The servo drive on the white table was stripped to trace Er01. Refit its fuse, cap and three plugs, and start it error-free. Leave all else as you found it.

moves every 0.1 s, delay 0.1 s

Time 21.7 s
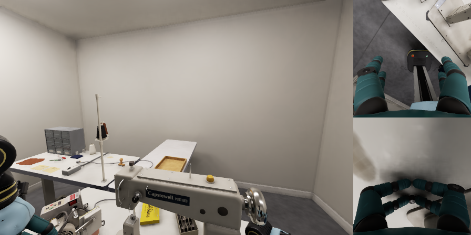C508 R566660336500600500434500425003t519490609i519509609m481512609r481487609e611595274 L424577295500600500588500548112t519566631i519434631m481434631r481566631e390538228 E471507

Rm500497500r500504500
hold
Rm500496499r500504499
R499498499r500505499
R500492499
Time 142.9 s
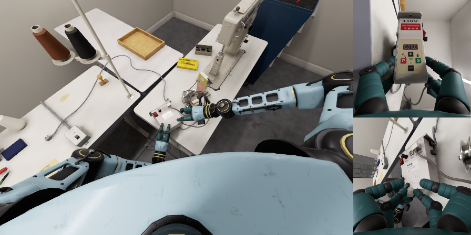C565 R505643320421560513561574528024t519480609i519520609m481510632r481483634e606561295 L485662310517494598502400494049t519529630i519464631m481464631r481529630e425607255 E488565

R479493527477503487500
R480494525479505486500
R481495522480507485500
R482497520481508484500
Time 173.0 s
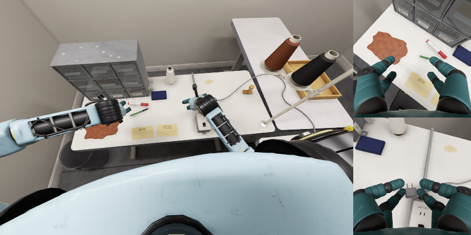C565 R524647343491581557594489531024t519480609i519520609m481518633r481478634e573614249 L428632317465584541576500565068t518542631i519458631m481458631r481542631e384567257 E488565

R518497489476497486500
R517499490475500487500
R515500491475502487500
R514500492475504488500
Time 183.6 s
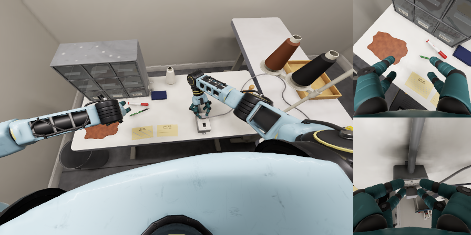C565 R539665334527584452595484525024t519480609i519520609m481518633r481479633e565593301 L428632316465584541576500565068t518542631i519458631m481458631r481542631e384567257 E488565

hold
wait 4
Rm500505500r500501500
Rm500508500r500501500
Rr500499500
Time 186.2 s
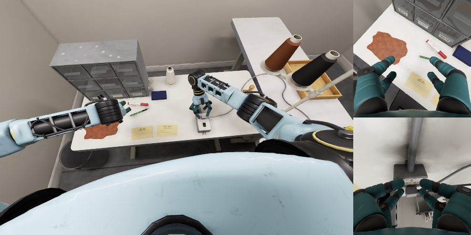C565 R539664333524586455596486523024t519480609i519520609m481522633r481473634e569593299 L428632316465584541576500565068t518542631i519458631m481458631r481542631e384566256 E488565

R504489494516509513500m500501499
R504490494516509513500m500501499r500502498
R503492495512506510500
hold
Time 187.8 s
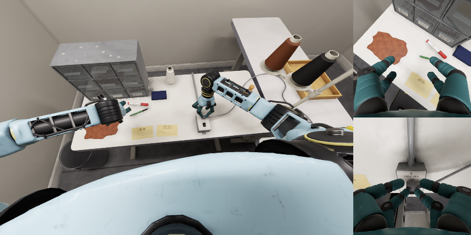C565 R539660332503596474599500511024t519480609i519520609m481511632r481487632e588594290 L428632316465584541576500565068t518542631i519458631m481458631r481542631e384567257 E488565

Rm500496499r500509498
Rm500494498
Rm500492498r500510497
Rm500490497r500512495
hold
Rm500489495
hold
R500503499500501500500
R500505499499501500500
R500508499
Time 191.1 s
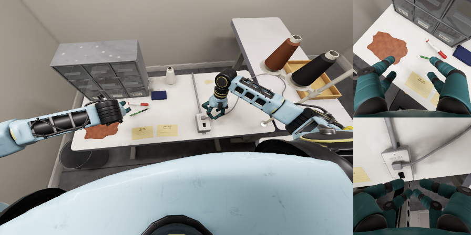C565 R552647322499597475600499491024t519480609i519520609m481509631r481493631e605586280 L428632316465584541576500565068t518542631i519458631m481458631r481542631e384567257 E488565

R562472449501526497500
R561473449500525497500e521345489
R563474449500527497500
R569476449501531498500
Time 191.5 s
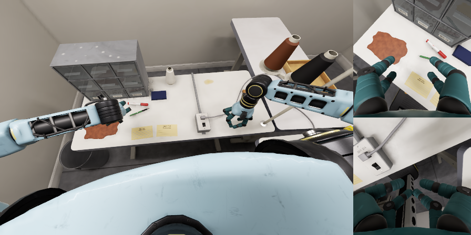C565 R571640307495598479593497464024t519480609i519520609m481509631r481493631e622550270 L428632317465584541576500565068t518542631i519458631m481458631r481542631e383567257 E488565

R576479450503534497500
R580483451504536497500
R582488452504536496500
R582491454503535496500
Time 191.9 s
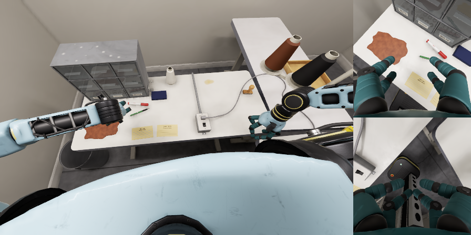C565 R593633291491598483577496436024t519480609i519520609m481509631r481493631e616515263 L428632317465584541576500565068t518542631i519458631m481458631r481542631e384567257 E488565

R582493454503535496500
R581493454503534496500e499498451
R580494453503534496500
R579494452503534496500
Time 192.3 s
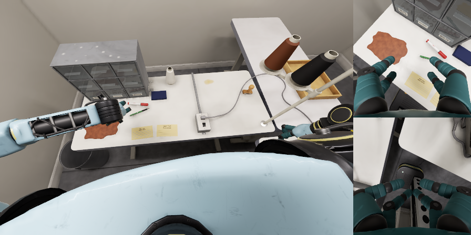C565 R618631278489599491548497412024t519480609i519520609m481509631r481493631e613509250 L428632317465584541576500565068t518542631i519458631m481458631r481542631e383567257 E488565

R579495451503534496500
R579495451503534496500
R578495451503533496500
R577496450502533497500
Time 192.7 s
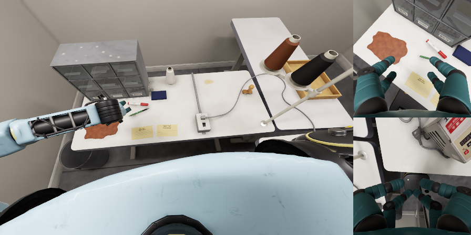C565 R643630264490599499513500401024t519480609i519520609m481509631r481493631e614512236 L428632317465584541576500565068t518542631i519458631m481458631r481542631e383567257 E488565

R577496449502533497500e509534477
R577496449503533496500e510542476
R576497450503532496500e509552475
R566507455502528496500e510561481
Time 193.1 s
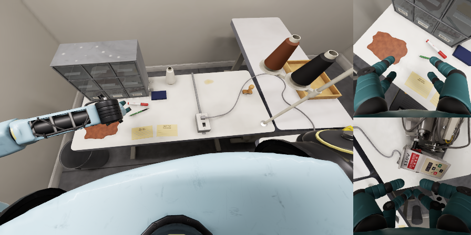C565 R667628249493600505478503402024t519480609i519520609m481509631r481493631e617522228 L428632317465584541576500565068t518542631i519458631m481458631r481542631e383567257 E488565

R552519463501523497500e510567489
R534532475500516498500e507563497
R518539487e504556502
R507534495e502540504
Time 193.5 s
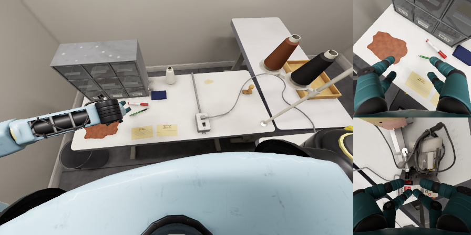C565 R685633237497600509453507412024t519480609i519520609m481509631r481493631e619542224 L428631317465584541576500565068t518542631i519458631m481458631r481542631e383567258 E488565

R502522500e499522503
hold
hold
hold
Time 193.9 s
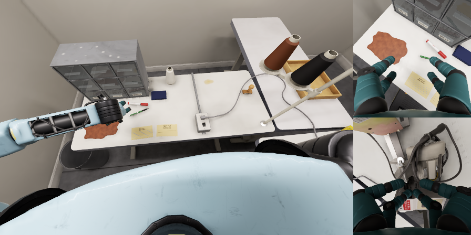C565 R687641236498600509450507413024t519480609i519520609m481509631r481493631e620552224 L428632317465584541576500565068t518542631i519458631m481458631r481542631e383567257 E488565

hold
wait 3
R498499499
hold
hold
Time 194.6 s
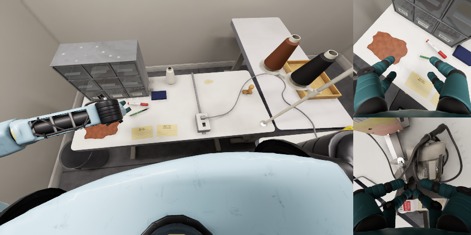C565 R687642236498600508450506413024t519480609i519520609m481509631r481493631e620552224 L428632317465584541576500565068t518542631i519458631m481458631r481542631e383567257 E488565

hold
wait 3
R498504500
R497510501499500499500
R495514502e499510498
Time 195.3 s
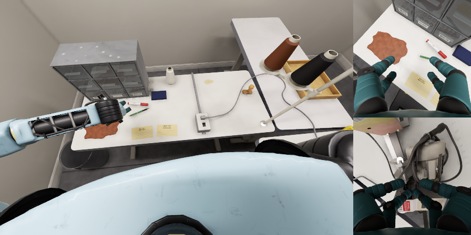C565 R686642236498600508450506413024t519480609i519520609m481509631r481493631e620552224 L428632317465584541576500565068t518542631i519458631m481458631r481542631e383567257 E488565

R495515503e498511498
R493511503e497507495
R492507504
R491503504499499500500
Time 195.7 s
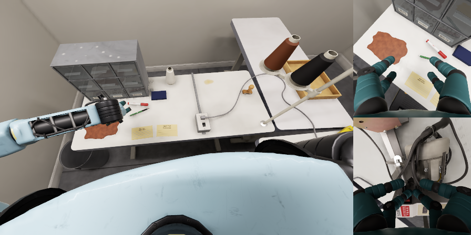C565 R685647237499600507450506413024t519480609i519520609m481509631r481493631e619555224 L428632317465584541576500565068t518542631i519458631m481458631r481542631e383567257 E488565

R491501504
R491500504
R492500503500500500500
R494500503
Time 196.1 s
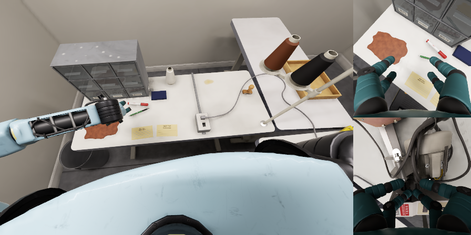C565 R683647238499600506451505413024t519480609i519520609m481509631r481493631e619553222 L428632317465584541576500565068t518542631i519458631m481458631r481542631e383567257 E488565

hold
R501499499
R505499496
R509498494
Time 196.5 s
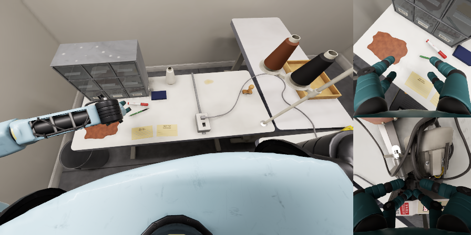C565 R682647239499600507451505413024t519480609i519520609m481509631r481493631e619552221 L428632317465584541576500565068t518542631i519458631m481458631r481542631e383567257 E488565

R510497493
R508493494
R505489496
R502489498
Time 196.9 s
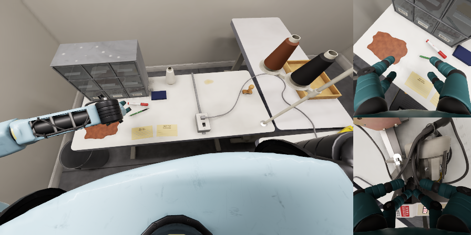C565 R685647237499600507451505413024t519480609i519520609m481509631r481493631e619555223 L428632317465584541576500565068t518542631i519458631m481458631r481542631e383567257 E488565

hold
hold
hold
hold
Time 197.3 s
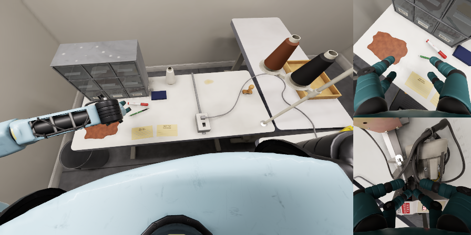C565 R685644237499600507451505413024t519480609i519520609m481509631r481493631e619553223 L428632317465584541576500565068t518542631i519458631m481458631r481542631e383567257 E488565

R499488499t500489506i500512507m500507496r500492497
R498476499t500485508i500515509m500526487r500473488
R495465498t500487507r500474489
R491461498i500508504r500481491
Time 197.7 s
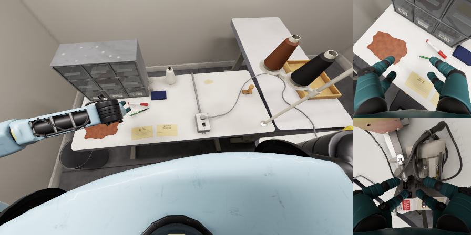C565 R685641237499600507451505413045t519469616i519530615m481521626r481480626e619551222 L428632317465584541576500565068t518542631i519458631m481458631r481542631e383567257 E488565

R485460498m500509494r500490494
R480460497r500495497
R476460497m500502499
R475462496e482459485
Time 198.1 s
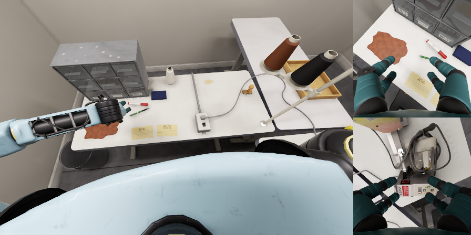C565 R681629236499600506451505413054t519465618i519535618m481535618r481466618e616541217 L428632317465584541576500565068t518542631i519458631m481458631r481542631e383567257 E488565

R480472497
R488483498
hold
hold
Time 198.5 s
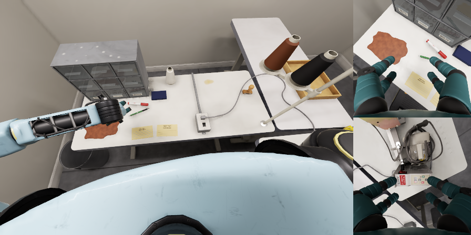C565 R676620235500600506451505413054t519465618i519535618m481535618r481465618e612530213 L428632317465584541576500565068t518542631i519458631m481458631r481542631e383567258 E488565

hold
hold
hold
hold
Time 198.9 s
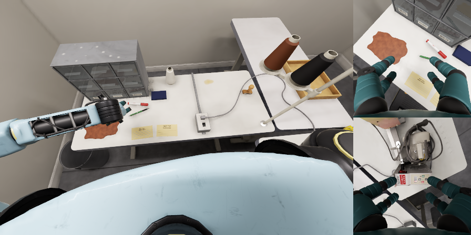C565 R676620235499600507451505413054t519465618i519535618m481535618r481465618e611530213 L428632317465584541576500565068t518542631i519458631m481458631r481542631e383567257 E488565

hold
hold
hold
hold
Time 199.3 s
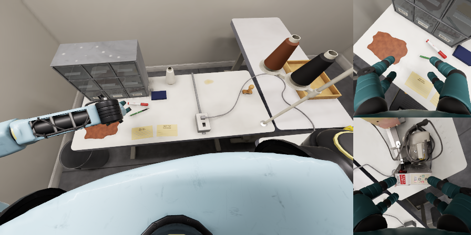C565 R676620235499600507451505413054t519465618i519535618m481535618r481465618e611530213 L428632317465584541576500565068t518542631i519458631m481458631r481542631e383567257 E488565

hold
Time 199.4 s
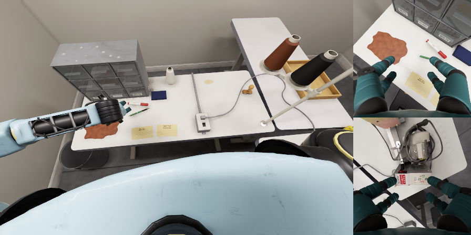C565 R676620235499600507451505413054t519465618i519535618m481535618r481465618e611530213 L428632317465584541576500565068t518542631i519458631m481458631r481542631e383567257 E488565

hold
hold
hold
hold
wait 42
done
